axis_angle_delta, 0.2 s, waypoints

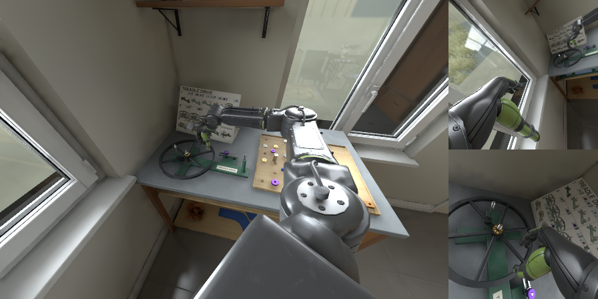R 544 -429 122, -7 4 -100, 97 -21 -8, 46, tips 15 17 125, 24 77 125, 6 80 125, -10 40 66, -21 39 60. L 206 271 499, 24 -11 -97, -87 43 -26, 96, tips 15 12 123, 21 -106 124, 4 -106 125, -13 -107 122, -28 -104 102. Base. Head -48 42. Camera 77 -63 617, 50 -55 -67, -74 -67 0

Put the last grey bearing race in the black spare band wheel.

right position: -3.7 -3.7 0.0; rotation: -0.32 -0.28 -0.91 1.1; gripper: 4.2; thumb: 0.0 0.2 0.0; index: 0.0 -0.3 0.0; middle: 0.0 -0.5 0.0; ring: 0.0 0.0 0.0; little: 0.0 0.0 -0.1
left position: 0.0 0.0 0.0
base: 0.0 0.0 0.0
